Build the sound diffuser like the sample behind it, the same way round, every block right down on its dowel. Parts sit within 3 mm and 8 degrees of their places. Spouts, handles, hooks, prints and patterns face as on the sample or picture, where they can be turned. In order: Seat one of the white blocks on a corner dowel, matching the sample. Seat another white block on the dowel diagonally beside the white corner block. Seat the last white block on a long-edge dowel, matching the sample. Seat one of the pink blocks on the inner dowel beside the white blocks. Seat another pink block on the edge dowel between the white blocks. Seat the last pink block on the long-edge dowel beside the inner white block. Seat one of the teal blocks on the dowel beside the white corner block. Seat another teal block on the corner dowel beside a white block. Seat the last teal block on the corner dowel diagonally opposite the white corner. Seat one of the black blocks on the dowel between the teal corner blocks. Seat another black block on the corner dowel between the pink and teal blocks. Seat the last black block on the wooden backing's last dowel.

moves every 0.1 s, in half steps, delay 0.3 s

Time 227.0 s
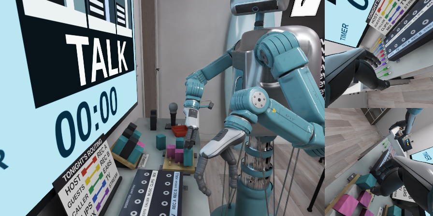C515 R522590442479598502491500400039t512519624i521573625m504573625e545541536 L531579359510594467596500527058t515490624i521417625m504416625e613564389

R500500500500500497500t501506500i500494500m500494500
R498502501501500494500t501511500i500489500m500489500
R498502501500502490500t500511500i500488500m500488500
R497502500499502488500t500511500i500489500m500488500
R497502500499502488500t500509500i500494500m500494500
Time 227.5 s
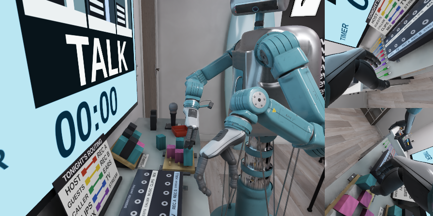C515 R522590442480598503491501400034t515522624i521570625m504571625e545541536 L531579359510594467596500527058t515490624i521417625m504416625e613564389

R497502500500502490500t500503500i500496500m500496500
R500502500500502490500t500503500
R498502501500502490500t500499500i500498500m500498500
R498502501499502488500t500501500i500499500m500499500
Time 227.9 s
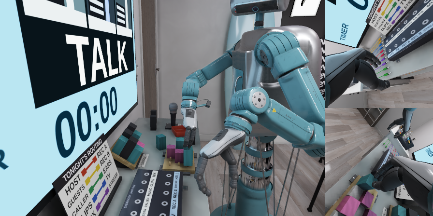C515 R522590442488599502490501401009t515535624i521558626m504558626e545540535 L531579359510594467596500527058t515490624i521417625m504416625e613564389

R497502500499502488500t500502500e493488498
R499502498499500488500t500502500
R497500500500502490500e492484496
R498504501500502490500
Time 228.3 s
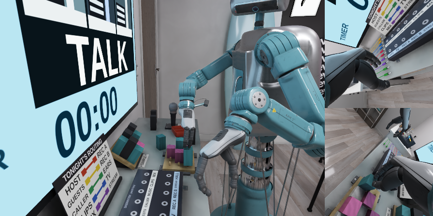C515 R522591442496600502489502401006t515535624i521556626m504557626e545540534 L531579359510594467596500527058t515490624i521417625m504416625e613564389

R498510501
R500518503
R501528504503500500500
R502544509i500501500m500501500
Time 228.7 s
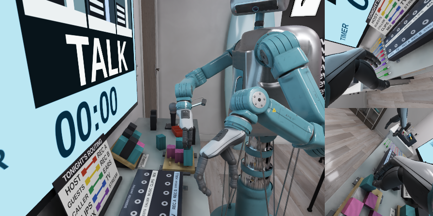C515 R522591442503600502488502401005t515537624i521556626m504557626e543538533 L531579359510594467596500527058t515490624i521417625m504416625e613564389

R501554512m500502500
R501554514i500502500
Rm500503501
R500542513i501502500m500502501
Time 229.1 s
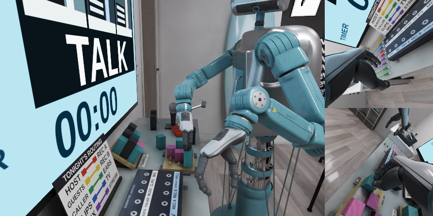C515 R522594442503600501488502401004t515536624i521555625m504555624e544539533 L531579359510594467596500527058t515490624i521417625m504416625e613564390

Ri501502501
hold
R500536510i500501501
R500508507503500500500t500493501i500508501m500508501
R498480504501500502500t500481501i500519501m500517501
R493466510500496503500t500474501i500522501m500520501e485482516
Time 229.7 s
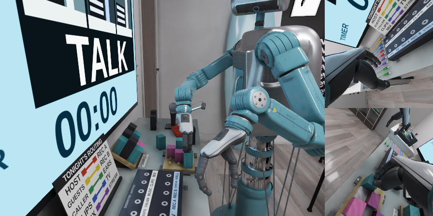C515 R522595442503600501488501401004t515538624i521556625m504557624e545540533 L531579359510594467596500527058t515490624i521417625m504416625e613564390

R488464521499492506500t500479500i500519500m500519500e484478525
R475482546500484510500
R464492565500478513500
R457498580499472516500
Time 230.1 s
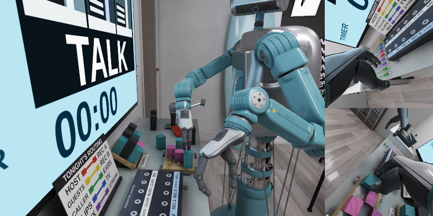C515 R521591444502600502490502401043t515518625i521576626m504575626e543538534 L531579359510594467596500527058t515490624i521417625m504416625e613564389

R457500582498470517500
R456502581497468520500
R457504580497468520500
R457504580496468518500
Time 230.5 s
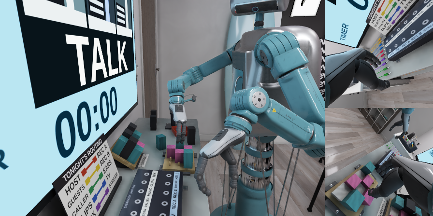C515 R513589458491600500506501400059t515510625i521583626m504584625e541536545 L531579359510594467596500527058t515490624i521417625m504416625e613564389

R457508582495468516500
R457510582493470518500
R457514580492472516500
R465518566494476512500
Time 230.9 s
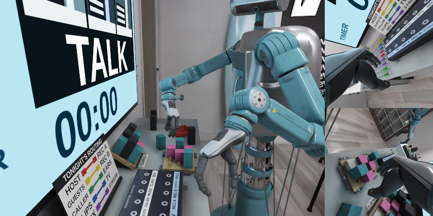C515 R504589474479598494529500404059t515510625i521583626m504584625e542536558 L531579359510594467596500527058t515490624i521417625m504416625e613564389

R475522549497482510500
R488516527498490507500
hold
hold
